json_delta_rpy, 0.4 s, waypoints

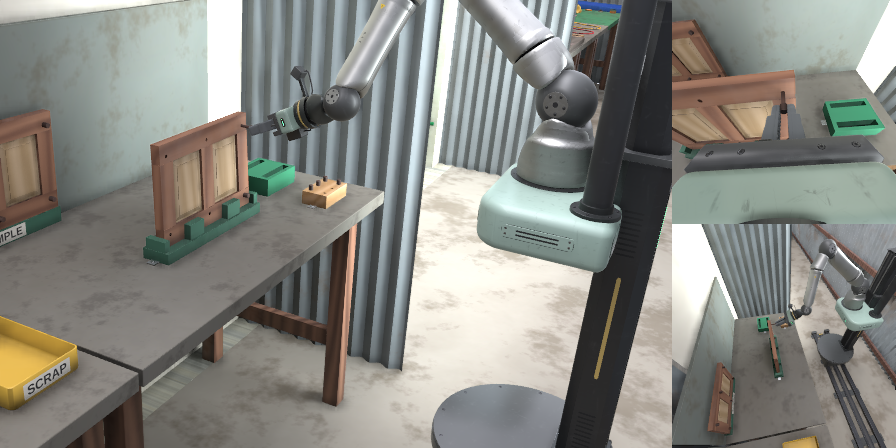R 669 111 214, 91 -1 -42, -1 -100 0, 10. Base. Camera -182 1504 690, 39 -83 -39, -89 -44 6

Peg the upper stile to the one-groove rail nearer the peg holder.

{"arm": {"position": {"x": 6.3, "y": 0.0, "z": -0.4}, "rotation": {"roll": -0.1, "pitch": -0.1, "yaw": 0.0}, "grip": 0.00}, "base": {"forward": 0.0, "left": 0.2, "turn_left": 0.0}}
